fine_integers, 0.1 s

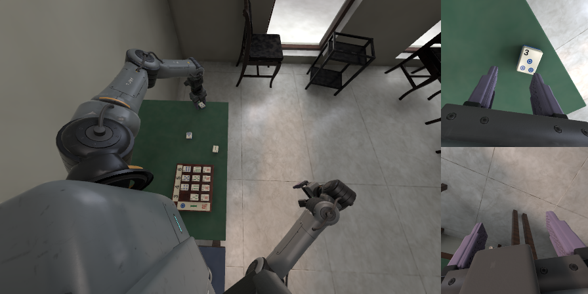R 536 -119 159, 0 0 -100, 0 -100 0, 94. L 388 648 58, 0 -1 -100, 99 16 0, 51. Base. Head 59 69. Camera 189 48 869, 19 31 -93, 86 -51 0
53567,-11876,15946,31409,0,19,9400,38843,64831,5820,20266,23913,-106,5083,0,0,0,10354,11997

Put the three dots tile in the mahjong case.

53525,-11881,15924,31416,1,0,9400,40198,66732,5443,21165,23278,0,5083,-8,-10,-3,10350,11997
